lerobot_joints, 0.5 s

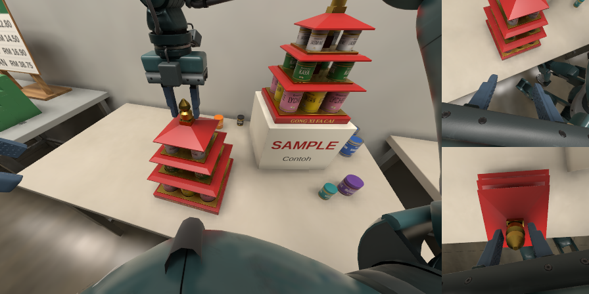R joints 133 6 -114 81 -44 83 78, 432 15 1017, 0 0 -100, -27 -96 0, 42. L joints 121 85 -72 134 -50 91 1, 274 232 1056, 25 -43 -87, -87 -50 0, 60. Torso joints 268. Base. Head -10 44. Camera 110 -14 1200, 71 -12 -69, -17 -99 0
{"right_j1.pos": 133.1, "right_j2.pos": 6.0, "right_j3.pos": -114.3, "right_j4.pos": 81.3, "right_j5.pos": -44.5, "right_j6.pos": 82.7, "right_j7.pos": 78.5, "right_grip.pos": 38, "left_j1.pos": 121.1, "left_j2.pos": 84.5, "left_j3.pos": -72.2, "left_j4.pos": 134.0, "left_j5.pos": -50.5, "left_j6.pos": 90.6, "left_j7.pos": 1.1, "left_grip.pos": 54, "t1.pos": 268.2, "forward.pos": 0.0, "left.pos": 0.0, "turn_left.pos": 0.0, "pan.pos": -9.9, "tilt.pos": 43.9}

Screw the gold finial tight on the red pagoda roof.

{"right_j1.pos": 125.4, "right_j2.pos": 8.7, "right_j3.pos": -103.5, "right_j4.pos": 81.6, "right_j5.pos": -54.6, "right_j6.pos": 88.9, "right_j7.pos": 21.8, "right_grip.pos": 38, "left_j1.pos": 121.2, "left_j2.pos": 84.5, "left_j3.pos": -72.1, "left_j4.pos": 133.9, "left_j5.pos": -50.4, "left_j6.pos": 90.7, "left_j7.pos": 1.2, "left_grip.pos": 54, "t1.pos": 267.6, "forward.pos": 0.1, "left.pos": 0.0, "turn_left.pos": 0.0, "pan.pos": -9.9, "tilt.pos": 44.0}
